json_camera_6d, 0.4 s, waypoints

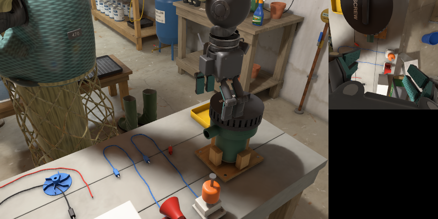R 130 -14 652, 2 82 57, 38 52 -77, 112. Camera 688, -3 -82 -57
{"arm": {"position": [0.130, -0.014, 0.652], "rotation": [0.925, -0.234, 0.299, 0.379, 0.520, -0.765], "gripper": 0.112}}

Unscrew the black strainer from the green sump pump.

{"arm": {"position": [0.213, -0.078, 0.739], "rotation": [0.852, -0.317, 0.418, 0.524, 0.474, -0.708], "gripper": 0.112}}
